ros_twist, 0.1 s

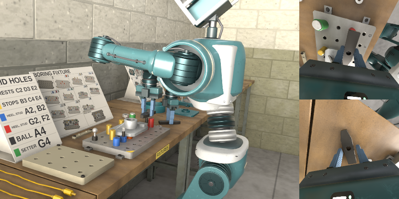R 281 -289 18, 0 0 -100, -63 77 0, 42. L 300 -58 103, 0 0 -100, -100 1 0, 30. Base. Camera -266 1133 431, 42 -89 -20, -90 -44 6

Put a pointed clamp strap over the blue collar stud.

right_twist: {linear: {x: 0.000, y: 0.000, z: 0.000}, angular: {x: 0.00, y: 0.00, z: 0.00}}
right_gripper: {position: 0.020}
left_twist: {linear: {x: 0.000, y: 0.001, z: -0.065}, angular: {x: 0.00, y: 0.00, z: 0.00}}
left_gripper: {position: 0.020}
cmd_vel: {linear: {x: 0.000, y: 0.000}, angular: {z: 0.00}}
